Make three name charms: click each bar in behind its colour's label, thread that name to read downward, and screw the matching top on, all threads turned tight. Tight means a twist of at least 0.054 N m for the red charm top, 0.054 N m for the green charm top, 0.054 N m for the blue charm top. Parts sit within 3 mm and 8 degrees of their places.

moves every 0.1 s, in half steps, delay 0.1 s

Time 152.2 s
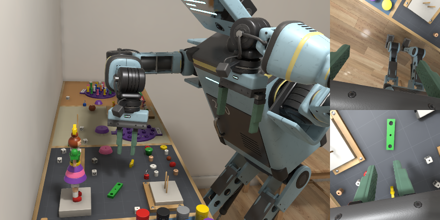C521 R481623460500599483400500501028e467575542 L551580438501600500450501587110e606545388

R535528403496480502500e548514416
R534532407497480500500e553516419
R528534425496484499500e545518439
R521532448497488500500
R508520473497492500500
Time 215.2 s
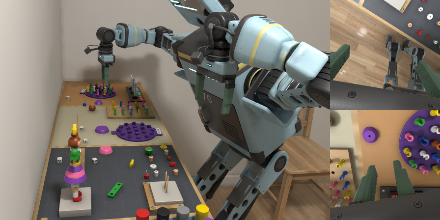C521 R434620646501600500456500590028e504568683 L539580466501600500450501587110e594545416

R436524430499488502500
R439532435499486502500
R446538443500488500500
R459540455502490501500
R474538472500492503500
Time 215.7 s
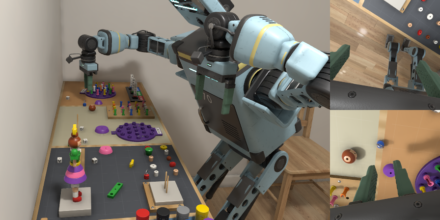C521 R418628628501600500446500584028e482573672 L539580466501600500450501587110e594545416

R487522487499496502500
hold
R500500500
hold
R500504500500498500500
R500522500500494500500
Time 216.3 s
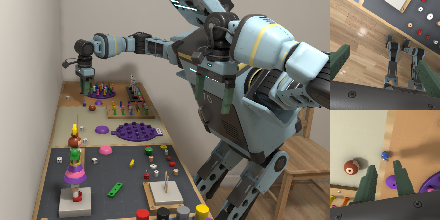C521 R415632626500600500444500583028e478575669 L539580466501600500450501587110e594545416

R500542500500490500500
R502552501
R502552501
R500540500
R500526500
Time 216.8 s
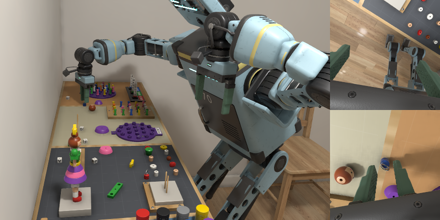C521 R416644626500600500440500580028e478577668 L539580466501600500450501587110e594545416

R500514500
hold
hold
R500500500500500500482
hold
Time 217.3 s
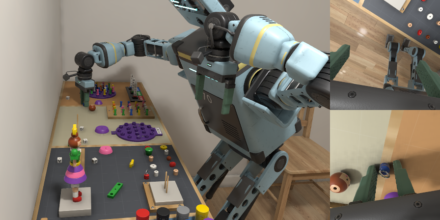C521 R415646626500600500440500580028e478577668 L539580466501600500450501587110e594545416

hold
hold
hold
hold
R502466501500494500500
R505432509500486500500
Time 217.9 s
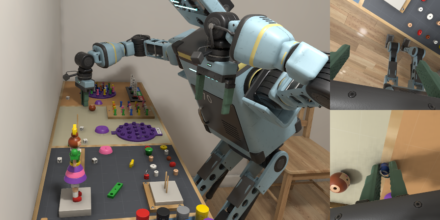C521 R416646626500600500439500580015e478577668 L539580466501600500450501587110e594545416

R519418530500478500500
R532424553500470500500
R543440569500468500500
R549452577501466498500e569482541 Le500500500
R553462582501466498500
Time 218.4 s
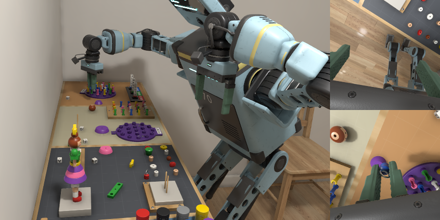C521 R423626638500600500422500562015e488571676 L539580466501600500450501587110e594545416

R555470586500466500500
R556476587500466500500
R555478586501466498500
R555482586501466498500e572492518
R555486589500466500500e575496515
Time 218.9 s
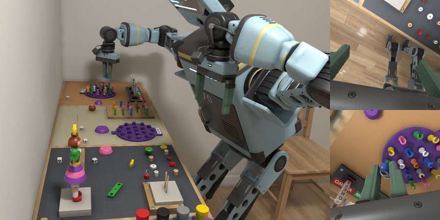C521 R440619663500600500405500531015e513566686 L539580466501600500450501587110e594545416

R555490589500466500500e573494511
R556492587501466498500e568496507
R556494587501466498500e568498504
R555494589500466500500e560498501
R555498589500466500500e554500499
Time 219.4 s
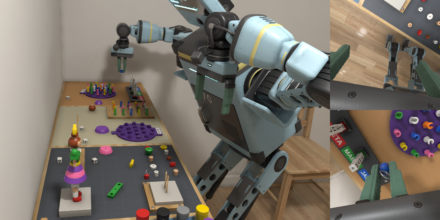C521 R456617687500600499400500500015e532565687 L539580466501600500450501587110e594545416

R551504581500468500500e547504498
R539512561500476500500
R525520540501484498500
R512514520503490500500
hold
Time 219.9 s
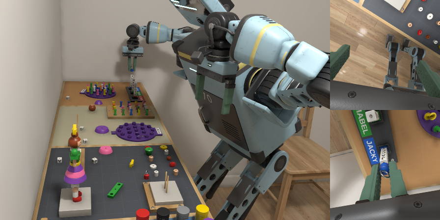C521 R465620702500600500402500480015e540566687 L539580466501600500450501587110e594545416

R500500500500500500500
hold
hold
R498506499
R498512499
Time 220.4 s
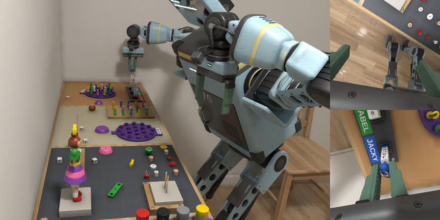C521 R465620702500600500402500480015e540566687 L539580466501600500450501587110e594545416

R498514499
R500514500
R500510500
R500506500
R500504500
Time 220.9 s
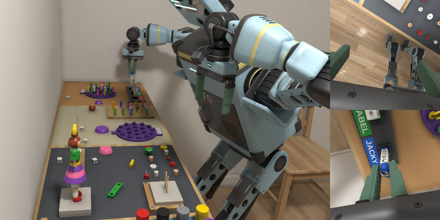C521 R465623702500600500402500480015e540567687 L539580466501600500450501587110e594545416

hold
hold
R500502500500544500500
R500502500500588500500e500502500
R500502500500604500500
R500502500500606500500
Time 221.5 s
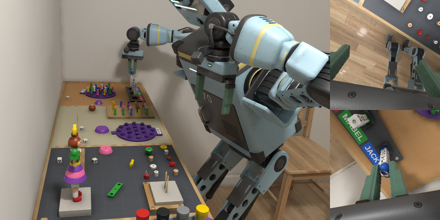C521 R465623702500600500405500531015e540567687 L539580466501600500450501587110e594545416

R500502500500606500500
R500502500500606500500e500498500
R500502500500606500500
R500502500500606500500
R500502500500606500500e500498500
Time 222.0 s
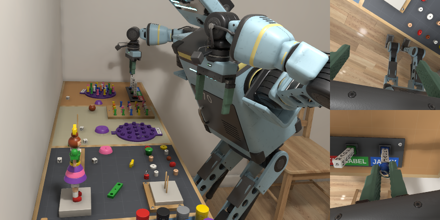C521 R466623701501600499474501597015e540564687 L539580466501600500450501587110e594545416

R498502499500606500500
R498502499500604500500
R500502500500604500500
R500502500500606500500e501494498
R500502500500606500500
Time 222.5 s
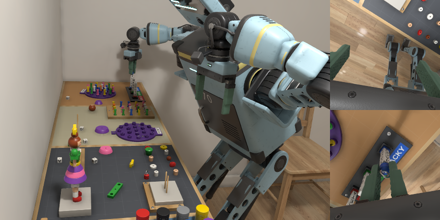C521 R466623701500600499566500575015e540563687 L539580466501600500450501587110e594545416

R500502500500606500500
R500502500500606500500e497496500
R499504502500604500500
R499504502500606500500
R500504500501606498500
